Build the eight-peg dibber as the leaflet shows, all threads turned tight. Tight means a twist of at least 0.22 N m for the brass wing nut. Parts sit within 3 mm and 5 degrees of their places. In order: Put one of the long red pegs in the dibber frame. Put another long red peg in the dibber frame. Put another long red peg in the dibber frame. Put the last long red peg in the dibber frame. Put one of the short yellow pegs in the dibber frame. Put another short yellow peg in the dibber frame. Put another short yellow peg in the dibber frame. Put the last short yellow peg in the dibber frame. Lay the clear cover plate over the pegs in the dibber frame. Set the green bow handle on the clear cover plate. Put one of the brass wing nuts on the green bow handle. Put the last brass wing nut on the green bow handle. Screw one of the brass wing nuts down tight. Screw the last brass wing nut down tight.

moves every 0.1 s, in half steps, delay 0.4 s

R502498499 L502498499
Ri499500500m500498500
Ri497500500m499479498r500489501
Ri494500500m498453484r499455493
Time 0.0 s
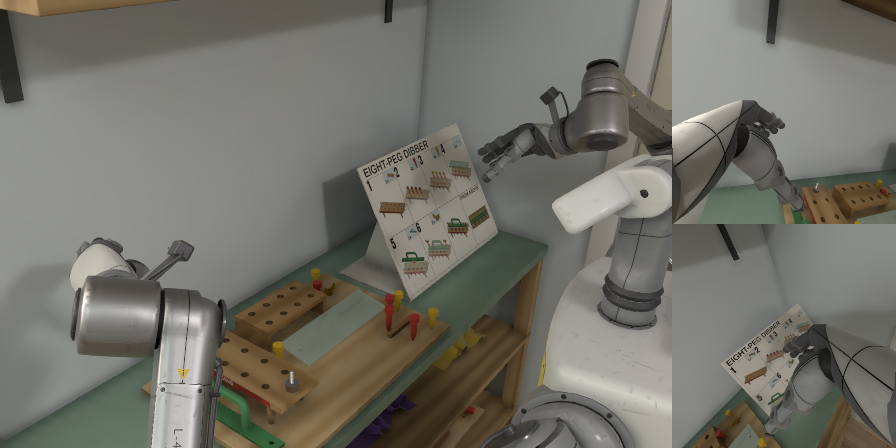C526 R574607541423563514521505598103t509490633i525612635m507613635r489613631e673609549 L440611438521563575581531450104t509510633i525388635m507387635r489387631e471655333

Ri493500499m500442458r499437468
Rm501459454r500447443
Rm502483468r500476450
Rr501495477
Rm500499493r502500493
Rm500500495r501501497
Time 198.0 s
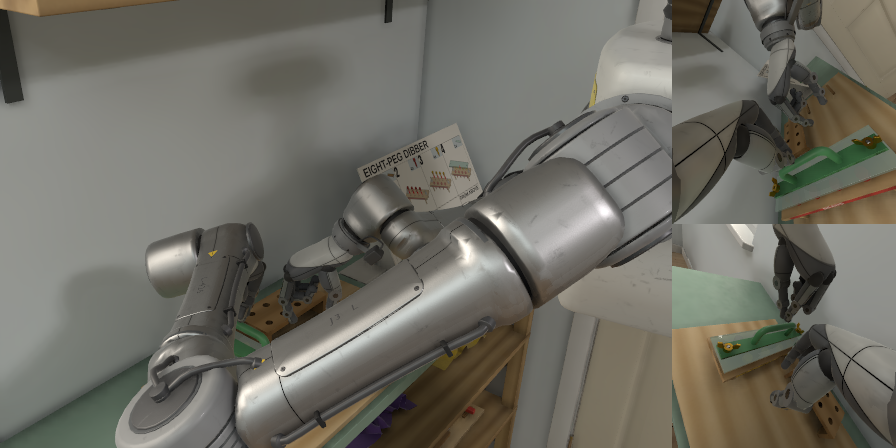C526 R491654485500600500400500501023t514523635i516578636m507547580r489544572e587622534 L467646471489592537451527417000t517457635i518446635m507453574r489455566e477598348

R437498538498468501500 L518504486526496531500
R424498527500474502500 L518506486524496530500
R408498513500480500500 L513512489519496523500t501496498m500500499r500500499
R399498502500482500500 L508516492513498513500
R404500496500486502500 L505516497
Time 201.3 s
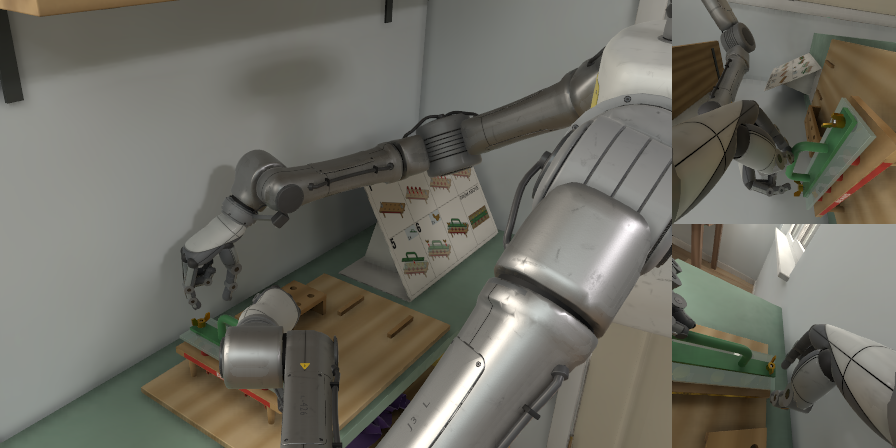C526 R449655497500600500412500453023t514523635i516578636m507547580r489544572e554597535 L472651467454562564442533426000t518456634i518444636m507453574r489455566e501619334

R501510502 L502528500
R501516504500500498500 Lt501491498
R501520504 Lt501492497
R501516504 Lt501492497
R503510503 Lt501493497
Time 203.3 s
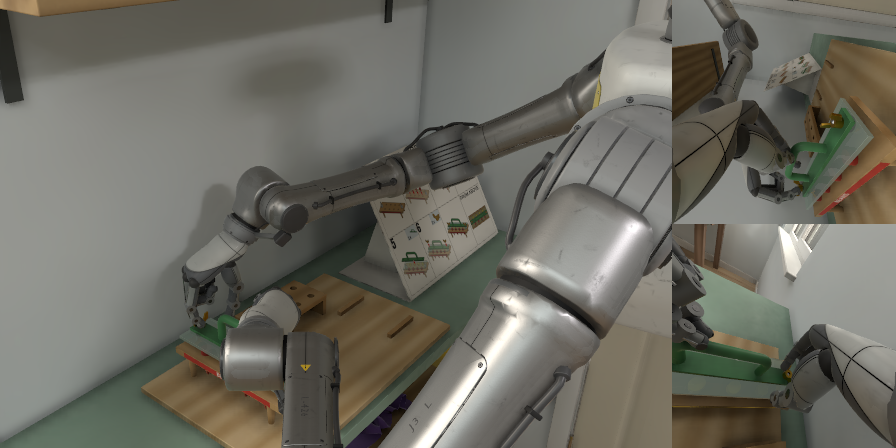C526 R450660490501600500412501453022t514523635i517576635m507547580r489544572e553600531 L472651467454562564442533426000t518455634i518443636m507453576r489455567e501619334

R522500530i499498499e520498521
R529502517i499495499e524504520
R530500503i499493499
R525502490i500491499
R518502478i501490499
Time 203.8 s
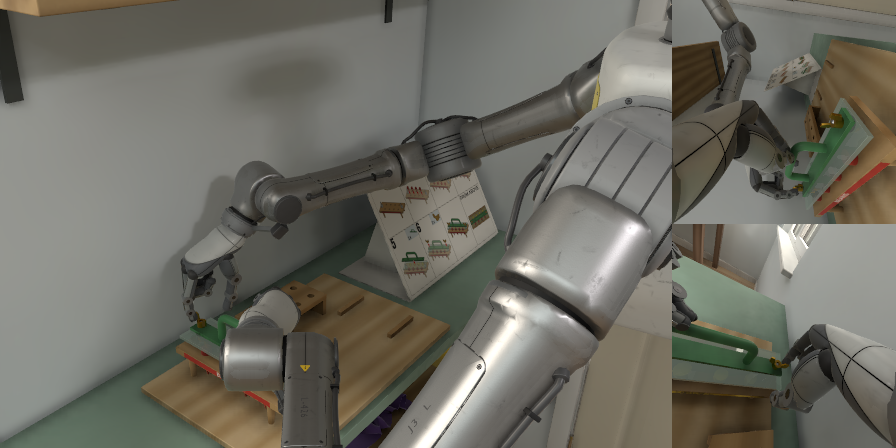C526 R450660497500600500412501452028t514523635i516586636m506547580r489544572e555598535 L472651467454562564442533426000t518455634i518443636m507453576r489455567e501619334

R507502469i502489499
R499502463i502491500
R490502467i502492500
R484504472
R482504479
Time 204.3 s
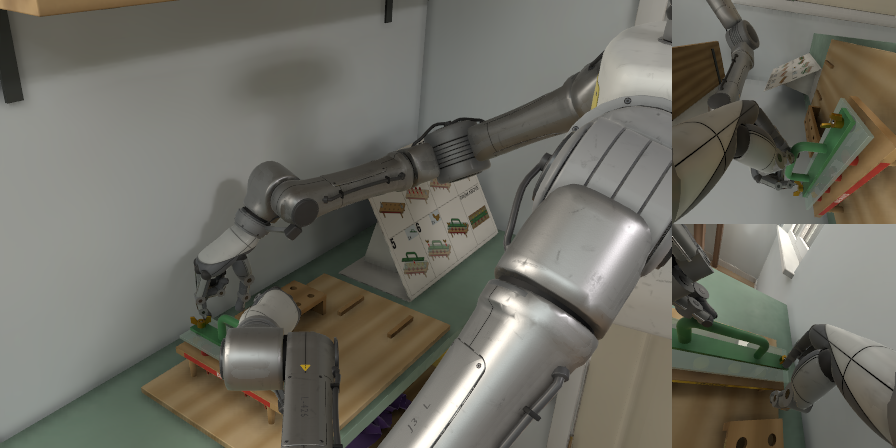C526 R455660494500600501412500453025t514522635i515581635m507546580r489544572e559601536 L472651467454562564442533426000t518456634i518444636m507453576r489455567e501619334

R480504491i501503501
R482504506i500508502
R486502517i500514503
R489502518i498518503
Ri498521503 L501528502
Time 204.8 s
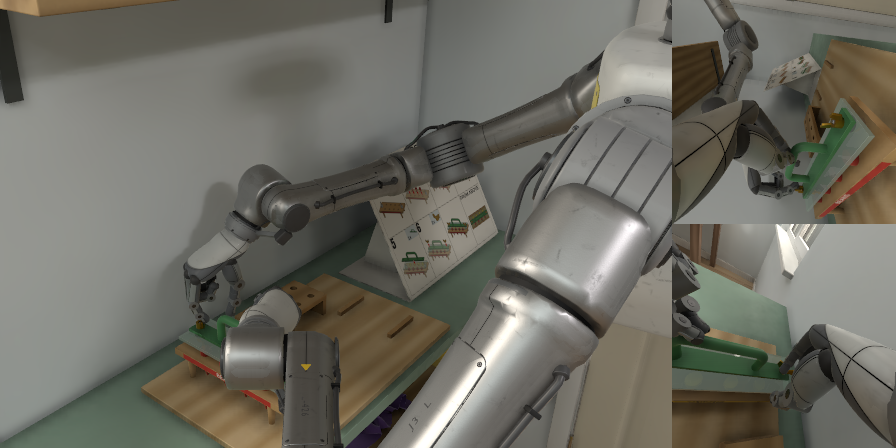C526 R450660491500600501411501454017t514523635i517565633m507547580r489544572e554600532 L472651467454562564442533426000t517456634i518444636m507453576r489455567e501619334

Ri498517502
Ri497517502
R501508506i497518502
R504508517i496519501
R508508529i495520501
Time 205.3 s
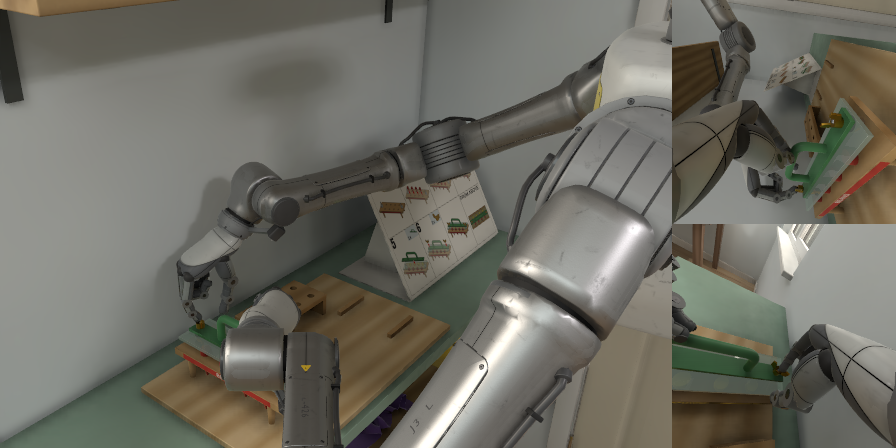C526 R448659493500600500412500452020t514523635i519572634m507547580r489544572e552599532 L472651467454561564442533426000t517456634i518444636m507453576r489455567e501619334

R515510532i495519501
R522510528
R528500505i501492500 L501528502
R529498491i503485500
R520500478i503481499
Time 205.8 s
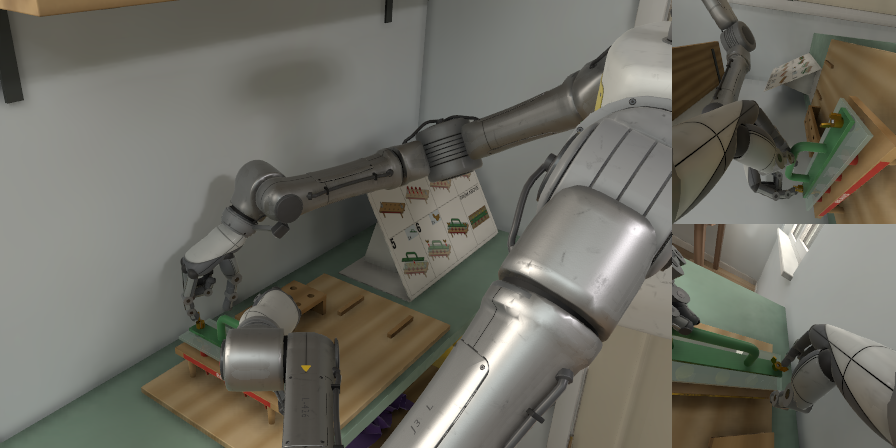C526 R450660497500600500412500452030t514523635i514591636m506547580r489544572e555599534 L472651467454561564442533426000t518456634i518444636m507453576r489455567e501619334

R509500469i503484499 L501526502
R500502465i503487499
R491502467i503490499
R483502475
R476502488i500502500
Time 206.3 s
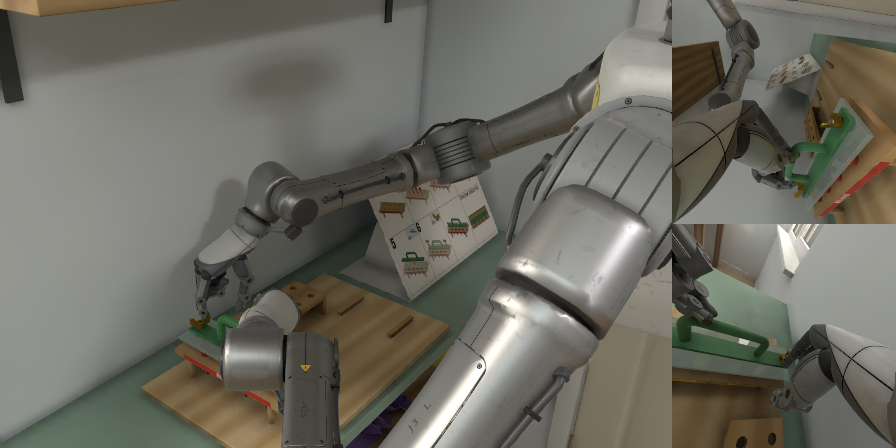C526 R455660495500600501412501453025t514522635i515581635m507546580r489544572e559601536 L472651467454562564442533426000t517456634i518444636m507453576r489455567e501619334

R473502502i500505501
R476502515i499508502 L501528502
R485502527i499510502
R490502541i498514502
R499502549i497517502
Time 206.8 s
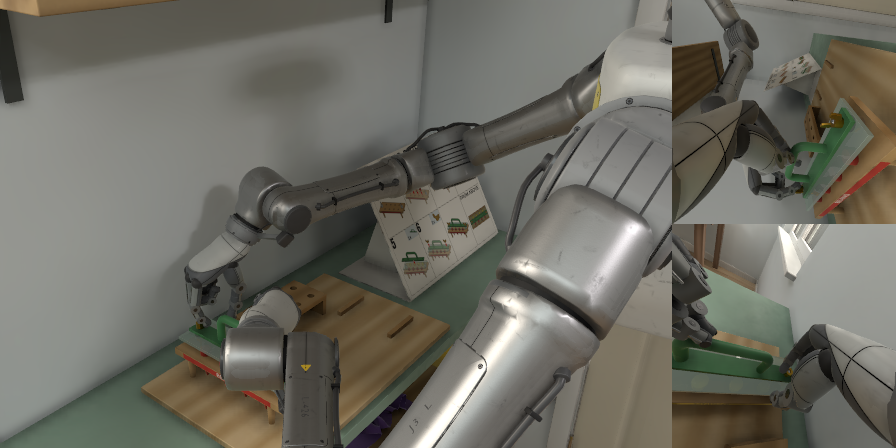C526 R451660490501600500412501453018t514523635i518568634m507547580r489544572e554601531 L472651467454562564442533426000t517456634i518444636m507453576r489455567e501619334

R507502549i496519502 Lt500493498
R515502541i494519502 L509528498t500494499
R520504529i493516502 L509530496t500494499
R520504513i492513501 Lt500494498
R516506500i491508500 Lt500494498
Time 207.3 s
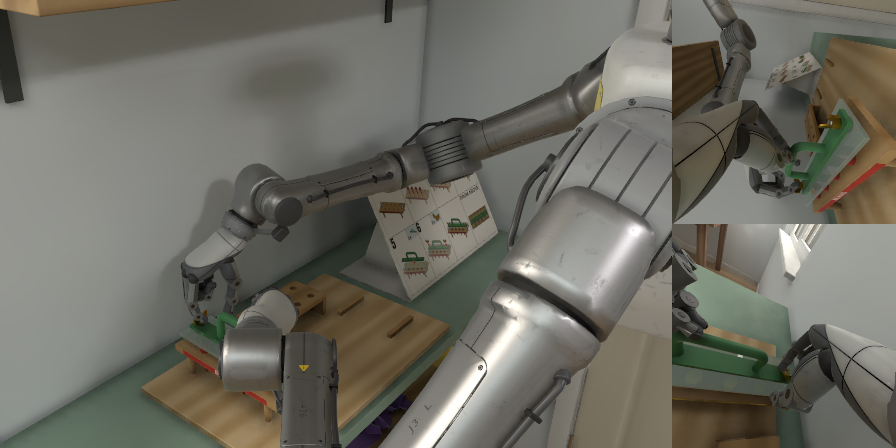C526 R451660494501600499413500451021t514523635i522573634m506547580r489544572e555599534 L471651468453561564442533426000t518454633i517440637m507453576r489455567e500619335

R508506485i492503500 Lt500495498
R500504475i493500499e493504488 Lt500495498
R491504471i496498499e484502482
R484500473i500493499e478500480
R480498487i502492500 L509528496
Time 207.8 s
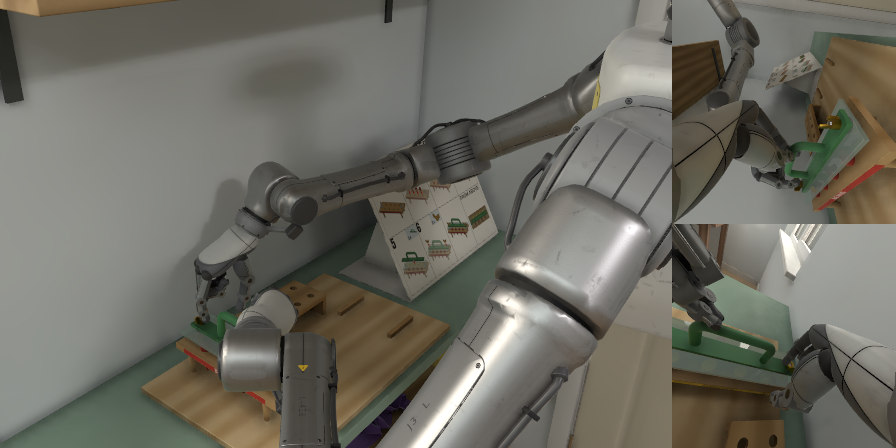C526 R455660495500600500412500452028t514522635i514587636m506547580r489544572e559601536 L471651468453561564442534426000t518453634i517440637m507453576r489455567e501619334

R477498501i502493500
R478500513
R484500523
R493498529
R504498536
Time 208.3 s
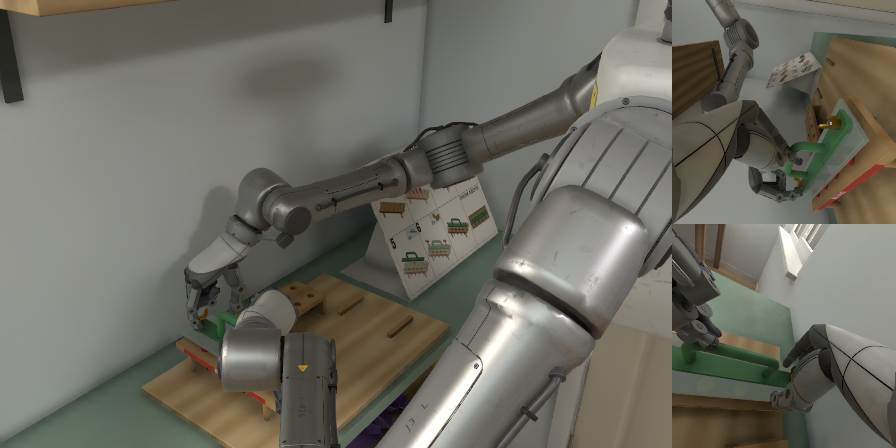C526 R451661490501600500412501453025t514522635i516581636m507547580r489544572e554601532 L471651468453561564442534426000t518453634i517440637m507453576r489455567e501619334

R516500535i500496499 Lt500495498
R523500524i500497499 Lt500495498
R517500514i500494499 Lt500495498
R508500508i500492499 Lt500495499
Ri500491499 Lt500496499
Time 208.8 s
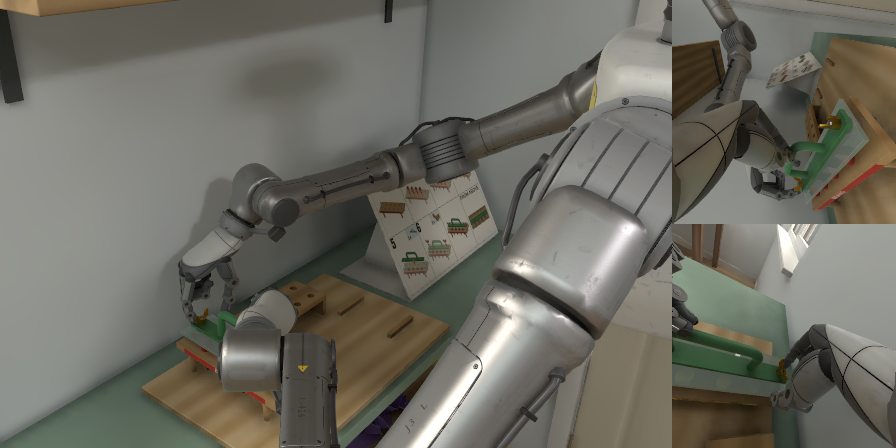C526 R449661497501600500412501453026t514522635i516583636m507547580r489544572e554599534 L471651468453561564442534426000t518453634i517439637m507453576r489455567e501619334

Ri501490499
Ri501489499
R509502504i501489499
R514502503i501488499
R516502502 Lt500496499
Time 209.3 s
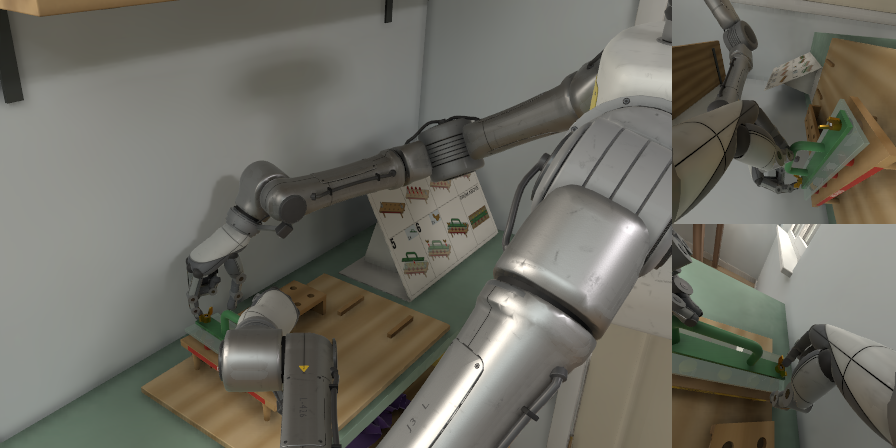C526 R451661498500600500412500453026t514523635i516583636m507547580r489544572e556599535 L471652468454561564442534426000t518452634i517438637m507453576r489455567e501619334

R516504500i501487498 L505526497t500496499
R517506498i502486498
R500500500500500500500 L503528497t500496498
Ri503486498 Lt500496498
Lt500496498
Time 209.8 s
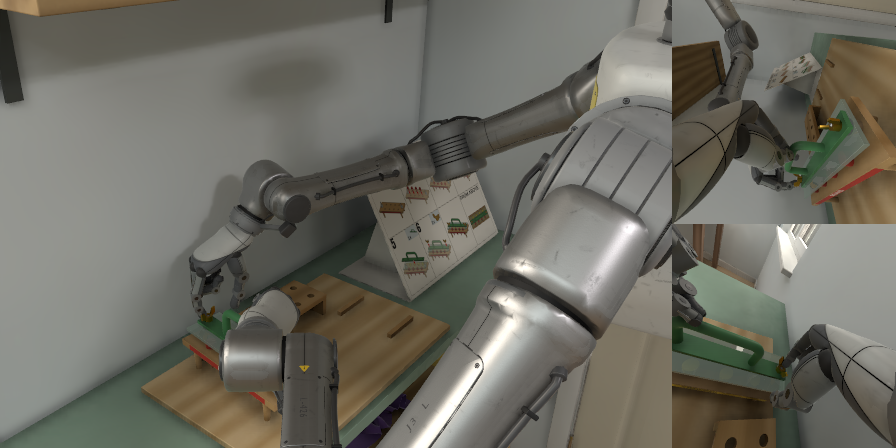C526 R453660498500600500412500453025t514523635i515581636m507547580r489544572e558599537 L472652468454561564442534426000t518452634i517438637m507453576r489455567e501619334

R504500501 Lt500496499
Lt500496499
Lt500496499
Lt500496499
R504494501
R504486501 Lt500496498
R504478501 Lt500496498
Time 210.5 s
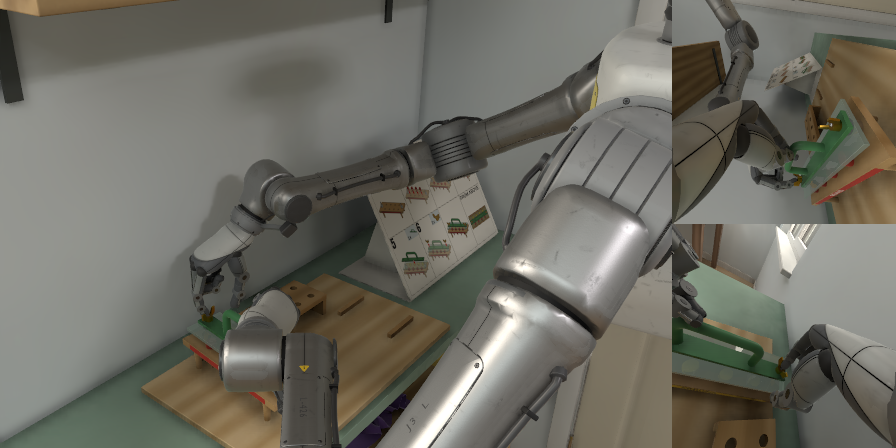C526 R452660498499600500412499453023t514523635i516578636m507547580r489544572e558600536 L472652468454561564442534426000t518452634i517438637m507453576r489455567e501619334

R504474501t500502499i500496499 Lt500496498
R496480499t501505499i499502501 Lt500496499
R486486497t502508500i499500502 Lt500496499
R476490496t502510500i500496501 L503530497t500496499
R470492497t502510500i500497500
R470496495t501504500i500495500
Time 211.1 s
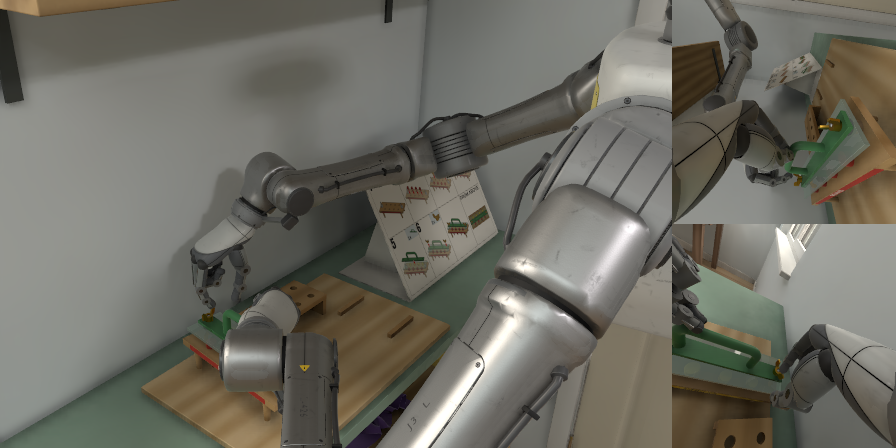C526 R453655499499600500412500453017t514524634i517569634m507547580r489544572e557597538 L472652468454561564442534426000t518452633i517438637m507453576r489455567e501619334

R472500495t501503500 Lt500496498
R478500497i500497499r500500499 Lt500496498
R486502499t500499500i500499500r500499500 Lt500496499
R492502500t500499500 Lt500496499
R494502501t500503499i500497499m500500499r500500499 Lt500496499
